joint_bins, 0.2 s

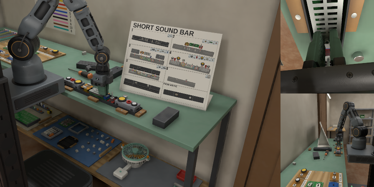R joints 51 29 128 0 23 -151, 277 -272 42, 0 0 -100, 99 17 0, 12. Torso joints 483. Base. Camera -635 -1152 695, 72 52 -46, 60 -80 4

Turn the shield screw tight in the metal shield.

128 128 128 128 128 93 24 128 128 128 128
